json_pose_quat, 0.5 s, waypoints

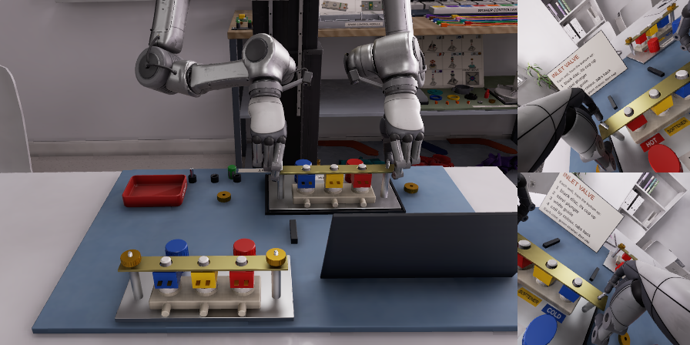R 570 -39 80, 3 0 -100, 100 1 3, 26, tips 15 21 122, 17 80 124, 7 47 80, -11 43 71. L 568 193 81, 3 0 -100, -100 -1 -3, 26, tips 15 -21 122, 17 -80 124, 7 -47 80, -11 -44 72. Base. Camera 1364 -44 518, -88 -3 -48, -2 100 -2
{"right": {"position": [0.570, -0.039, 0.080], "rotation": [0.011, 0.703, 0.711, 0.008], "gripper": 0.026, "thumb": [0.015, 0.021, 0.122], "index": [0.017, 0.080, 0.124], "middle": [0.007, 0.047, 0.080], "ring": [-0.011, 0.043, 0.071]}, "left": {"position": [0.568, 0.193, 0.081], "rotation": [0.010, -0.712, 0.702, -0.010], "gripper": 0.026, "thumb": [0.015, -0.021, 0.122], "index": [0.017, -0.080, 0.124], "middle": [0.007, -0.047, 0.080], "ring": [-0.011, -0.044, 0.072]}, "base": [0.000, 0.000, 0.000]}

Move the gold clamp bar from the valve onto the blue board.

{"right": {"position": [0.570, -0.035, 0.080], "rotation": [0.011, 0.702, 0.712, 0.008], "gripper": 0.027, "thumb": [0.014, 0.021, 0.122], "index": [0.016, 0.080, 0.124]}, "left": {"rotation": [0.010, -0.711, 0.703, -0.010], "gripper": 0.027, "index": [0.017, -0.081, 0.124]}}
